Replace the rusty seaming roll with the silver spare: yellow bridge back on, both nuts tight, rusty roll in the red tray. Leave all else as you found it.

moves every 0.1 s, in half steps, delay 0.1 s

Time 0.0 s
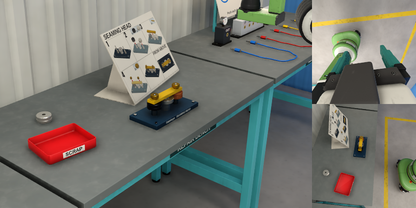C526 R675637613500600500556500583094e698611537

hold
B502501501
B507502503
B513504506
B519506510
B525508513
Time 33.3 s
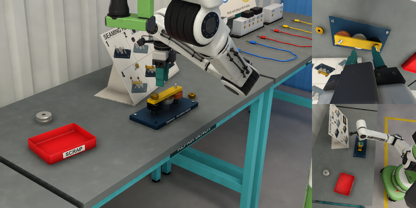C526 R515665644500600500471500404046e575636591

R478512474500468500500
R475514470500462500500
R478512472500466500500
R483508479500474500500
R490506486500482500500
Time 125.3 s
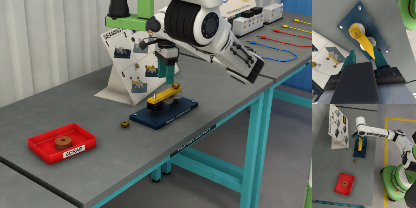C526 R515665649500600500556500417055e578628596

R422502433500400500500
R422500431498400500500e476496522
R422500433498400500500
R425504435500400500500
R431510440500400502500
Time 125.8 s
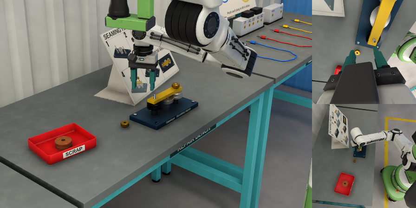C526 R494666631501600500600499496055e572625603

R442526448498400502500e470494522
R456544460498402500500e469518505
R474558475500412500500e479530491
R487562490500424500500e491530482
R496552497500444500500e497530479
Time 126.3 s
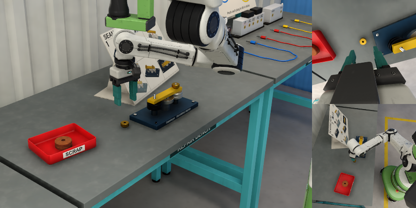C526 R482676620500600500568500574055e566628604

R500538500500462500500e500518486
R500524500500476502500
R502514500500484500500
R500508500502490500500
hold
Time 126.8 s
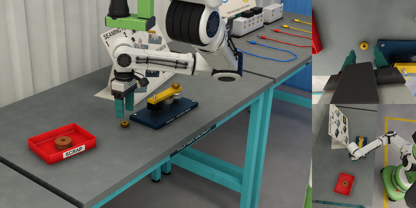C526 R482684620500600500545500589055e566630603

R500500500500498500500
hold
hold
R500510500500500500489
R500520500
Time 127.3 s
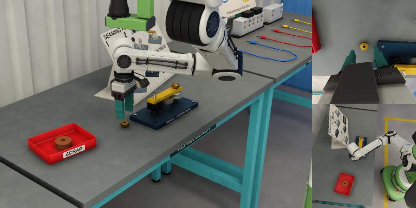C526 R482685620500600500542500591055e566630603

R502532500
R502538500
R500536500
R500528498
R500516500
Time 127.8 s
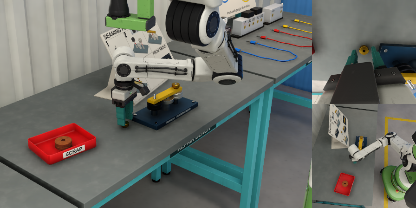C526 R482693620500600500542500591044e565633601

R500510500
R500506500
R500504500500500500478
hold
hold
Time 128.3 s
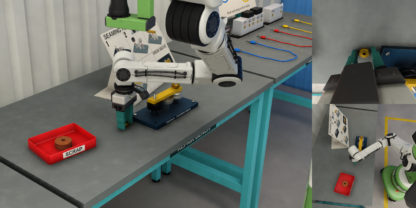C526 R482696620500600500542500591044e565634600

R500500500
hold
hold
hold
hold
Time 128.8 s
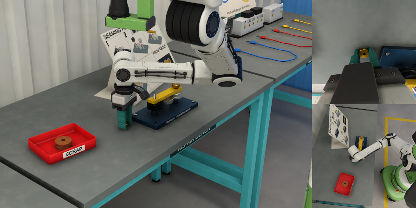C526 R482696620500600500542500591030e565634600

hold
R500490500500486500490e501504496
R500478500500468500500e500502498
R500460500500442500500e505488509
R502444500500418500500e507474519
R504438501500404500500e505476517
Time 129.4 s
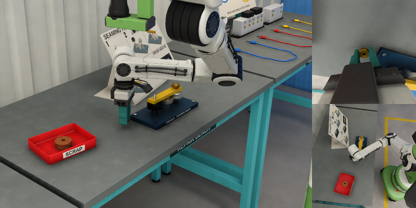C526 R482690620500600500512500599030e565633600

R504440501500400500500e504484511
R508444503500398500500e506476515
R509448506500396500500e506478513
R513452508500396500500e507486507
R518456511500398500500e513478508
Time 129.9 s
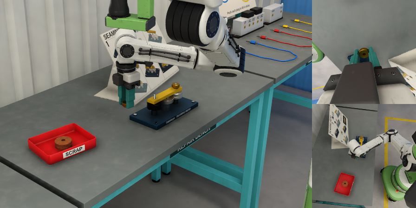C526 R484675621500600500427500569030e567627604

R530456517500398500500e526460512
R541460525500396498500e532466503
R550474530500396500500e541464497
R553488533500396500500e549454496
R557498534500398500500e546464489
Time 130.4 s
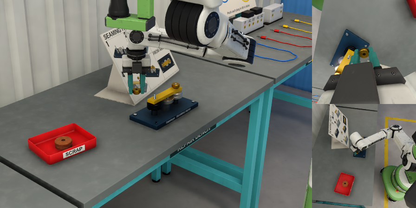C526 R495666628500600500404500472030e578616605

R554500531500400500500e536492477
R545500525500408500500e517528468
R533502522500420500500e507538469
R528508517500450500500e507520479
R524510514500478500500e512502488
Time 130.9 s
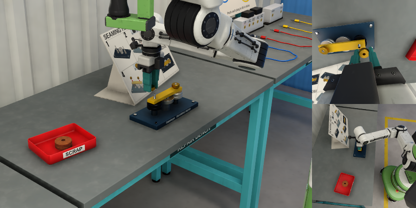C526 R505667634500600500446500416030e583619599

R517512509e509500493
R508512503e503504496
R502508500e498504498
R498504500
R498502500500498500500
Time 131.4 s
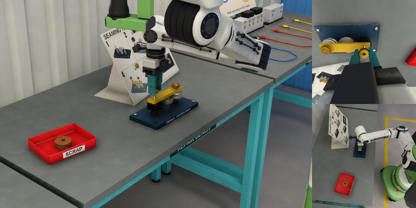C526 R508669636500600500451500413030e584620597

hold
hold
R500500500
R500502500
R500504500
R500506500
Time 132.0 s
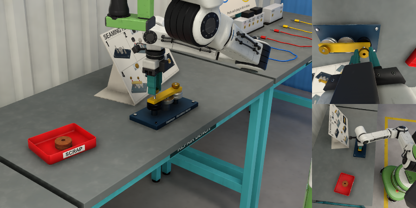C526 R508670636500600500451500413030e584620597

R500508500
R500508500
R500508500
R500508500
R500508500
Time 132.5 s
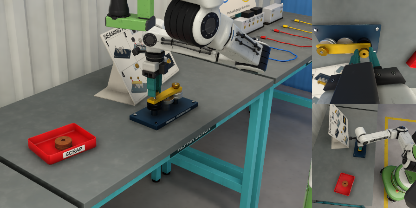C526 R508673636500600500451500413030e584621597

R500510500
R500510500
R500508500
R500506500
R500500500
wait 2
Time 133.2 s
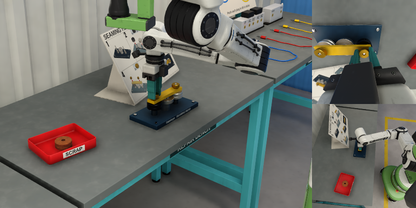C526 R508675636500600500451500413030e584622596

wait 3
R500500500500508500500
R500500500500548500500
R500500500500592500500
R500500500500614500500e474558472
R500500500500618500500
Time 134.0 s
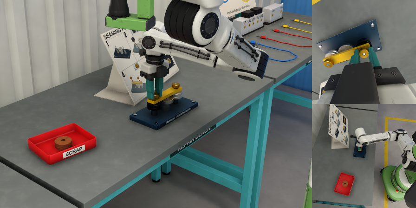C526 R508675636500600500418500442030e582626594

R500500500500620500500e465560468
R500500500500618500500
R500500500500618500500e454558468
R500500500500618500500
R500500500500620500500e474528484
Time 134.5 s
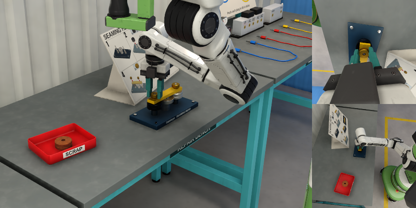C526 R508675636500600500416500555030e571644584

R500500500500618500500e494506497
R500500500500618500500e500500502
R498500500500618500500e500500502
R498500500500618500500e500498500
R498500500500618500500e500498500
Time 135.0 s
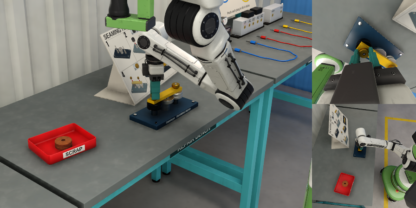C526 R508675636500600500510500600030e570645584

R498500500500620500500e500500500
R498500500500618500500e500500502
R498500500500618500500e500500500
R498500500500618500500e500500500
R498500502500618502500e500500500
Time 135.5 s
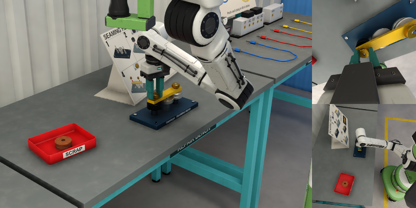C526 R508675635500600500588500547030e570645584

R498500502500618502500e500500500
R498500502500618500500e500500500
R498500502500618500500e500500500
R500500502502620500500e500502500
R500500502502620500500e502502500
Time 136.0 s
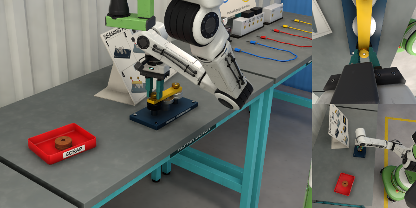C526 R508675635500600500583500444030e569645584

R500500502500618500500e500500500
R500500502500610500511e502498500
R500500500502574500500e506496501
R500500500502532500500e510492504
R500500500500508500500
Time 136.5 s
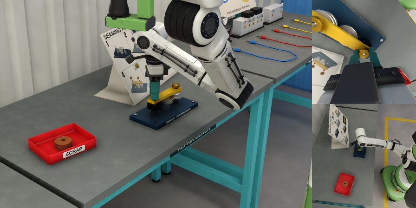C526 R508675636500600500510500401037e570645584

hold
R500500500500500500500
hold
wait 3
R500500500500454500500
R500500500500408500500
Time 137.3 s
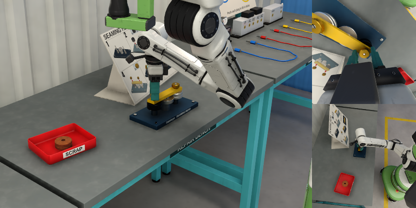C526 R508675636500600500521500402041e572643585

R502498500500390500500
R500498500500388500500e542442531
R500498500500388500500
R502500500498388500500
R500500498498386500500
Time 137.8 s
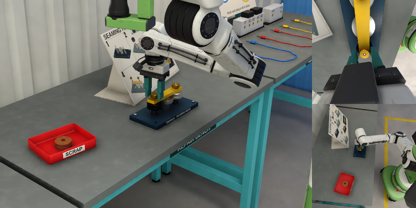C526 R508675636500600501591500458041e580631592

R500498500500386500500e512474512
R500498500500388502500e502496500
R500500500500388502500e500502498
R502500500500388500500e500500500
R500500500500388500500e498500500
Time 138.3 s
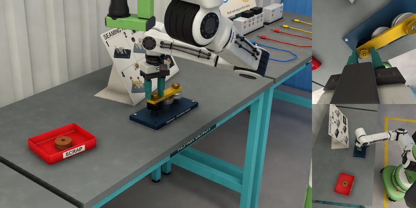C526 R508675636500600500582500557041e583625595

R500498500500386500500e498500500
R500498500500386500500e500500500
R500500500500388500500e500502500
R500500500500388500500e500500500
R500500500500388500500e500500500
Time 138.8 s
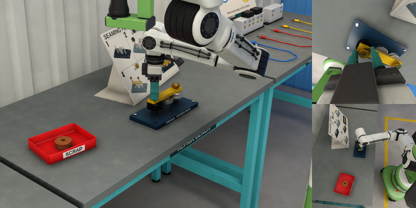C526 R508675636500600500493500600041e583625595

R500498500502386500500e500500500
R500498500502386500500e500500500
R500498500500388500500e500500500
R500500500500388500500e500502500
R500500498500394500482e502498500
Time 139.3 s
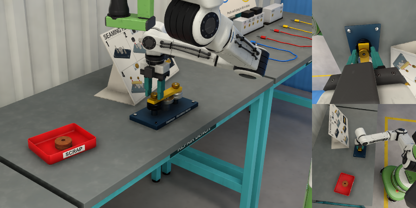C526 R508675636500600500410500545041e583625595

R502500498500430500500e500500500
R500500500500470500500e496506497
R500500500500494500500
R500498500500512500500
R500498500502552500500
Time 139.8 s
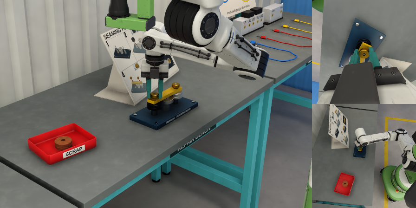C526 R508675636500600500400500505030e583625595

R500498500502592500500e478548476
R500498500500612500500
R500498500500614500490
R500498500500610500500e460554471
R500500500500608500500e467540476
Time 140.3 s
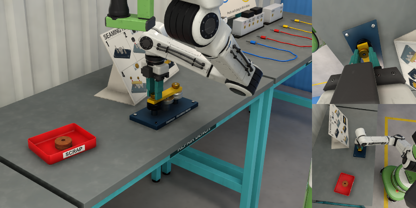C526 R508675636500600500439500579029e577636589

R500500500500606500500e489514492
R500500500500604502500e504496503
R500500500500604500500e505494505
R500500500500604500500e496504497
R500500500500604500500e496504497
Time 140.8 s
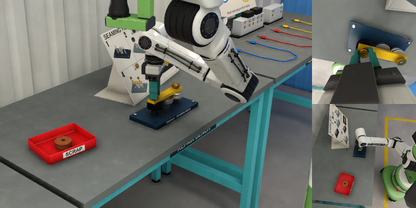C526 R508675636500600500539500592029e574641586

R500500500500606500500e502498500
R500500500500606500500e504496503
R500500500500604500500e498504498
R500500500500604500500e498504498
R500500500500604500500e502498500
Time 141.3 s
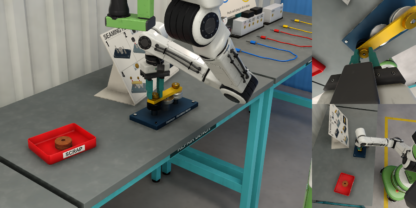C526 R508675636500600500598500520029e573641586

R500500500500604500500e502498500
R500500500500606500500e500500500
R500500500500606500500e502500500
R500500500500604500500e500500500
R500500500500604500500e498502498
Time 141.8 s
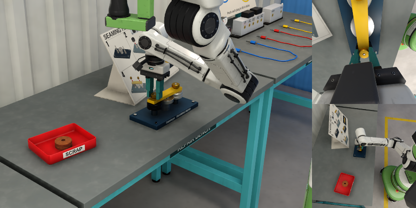C526 R508675636500600500572500431029e574641586

R500500500500606500500e496504497
R500500500500610500500
R500500500500594500511e472530483
R500500500500556500500
R500500500500520500500
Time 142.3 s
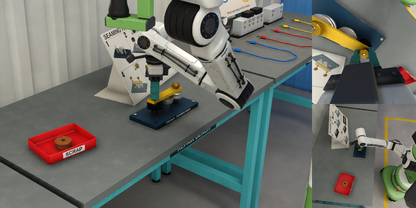C526 R508675636500600500498500400029e569646584

R500500500500504500500
hold
hold
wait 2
R500498500500454500500
R500498500500406500500e542452527
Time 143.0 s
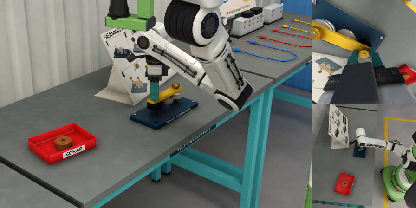C526 R508675636500600500496500400040e569646583

R502498500500386500500
R500500500500384500500
R500500500500384500500
R500500500500386500500
R500500500500386500500e530442529
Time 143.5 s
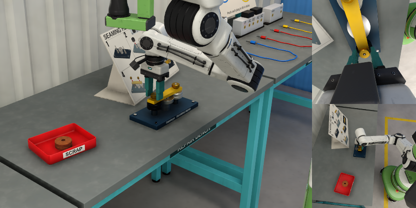C526 R508675636500600500586500450040e581630592

R500498500500386500500
R502498500500386500500e512472512
R500498498498388500500e505486505
R498500498498390500500e502496500
R500500500500392500500e498504498
